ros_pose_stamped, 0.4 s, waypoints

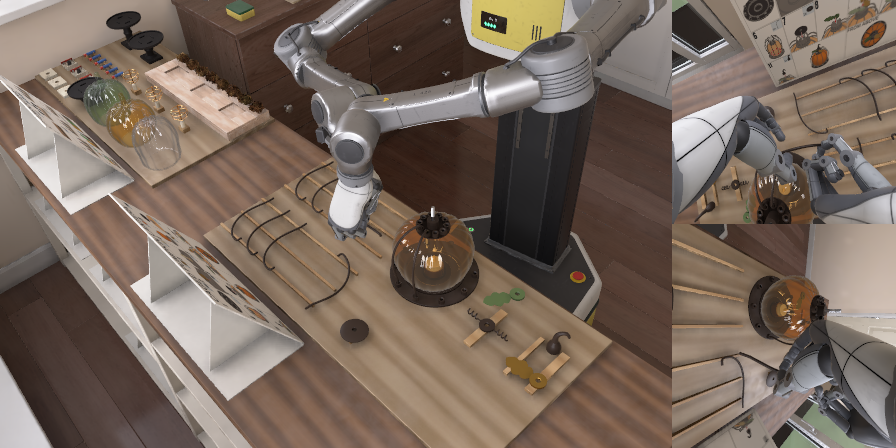R 644 -80 949, 67 2 -74, -38 87 -32, 0, tips 18 43 122, 19 57 124, 7 48 69, -11 46 61. L 673 -29 996, -57 -11 -81, -82 -4 58, 11, tips 17 -32 122, 18 -70 123, 6 -47 80, -10 -43 71. Base. Camera 1386 620 1903, -51 -51 -69, -63 77 -10
right_pose: {position: {x: 0.6439, y: -0.0803, z: 0.9486}, orientation: {x: -0.242, y: 0.901, z: -0.081, w: 0.352}}
right_gripper: {position: 0.0000}
right_thumb: {thumb_x: 0.0184, thumb_y: 0.0433, thumb_z: 0.1224}
right_index: {index_x: 0.0194, index_y: 0.0571, index_z: 0.1237}
right_middle: {middle_x: 0.0070, middle_y: 0.0482, middle_z: 0.0688}
right_ring: {ring_x: -0.0106, ring_y: 0.0458, ring_z: 0.0610}
left_pose: {position: {x: 0.6727, y: -0.0286, z: 0.9965}, orientation: {x: 0.697, y: -0.648, z: -0.180, w: 0.247}}
left_gripper: {position: 0.0107}
left_thumb: {thumb_x: 0.0166, thumb_y: -0.0317, thumb_z: 0.1219}
left_index: {index_x: 0.0179, index_y: -0.0704, index_z: 0.1233}
left_middle: {middle_x: 0.0063, middle_y: -0.0469, middle_z: 0.0799}
left_ring: {ring_x: -0.0103, ring_y: -0.0432, ring_z: 0.0711}
base: {forward: 0.0000, left: 0.0000, turn_left: 0.000}

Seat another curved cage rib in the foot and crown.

right_pose: {position: {x: 0.6443, y: -0.0803, z: 0.9488}, orientation: {x: -0.244, y: 0.902, z: -0.067, w: 0.349}}
right_gripper: {position: 0.0002}
right_thumb: {thumb_x: 0.0185, thumb_y: 0.0495, thumb_z: 0.1197}
right_index: {index_x: 0.0199, index_y: 0.0526, index_z: 0.1218}
right_middle: {middle_x: 0.0069, middle_y: 0.0485, middle_z: 0.0683}
right_ring: {ring_x: -0.0106, ring_y: 0.0466, ring_z: 0.0606}
left_pose: {position: {x: 0.6608, y: -0.0309, z: 0.9796}, orientation: {x: 0.693, y: -0.655, z: -0.172, w: 0.248}}
left_gripper: {position: 0.0036}
left_thumb: {thumb_x: 0.0169, thumb_y: -0.0360, thumb_z: 0.1216}
left_index: {index_x: 0.0184, index_y: -0.0658, index_z: 0.1227}
left_middle: {middle_x: 0.0063, middle_y: -0.0468, middle_z: 0.0794}
left_ring: {ring_x: -0.0109, ring_y: -0.0432, ring_z: 0.0701}
base: {forward: -0.0002, left: -0.0002, turn_left: 0.000}
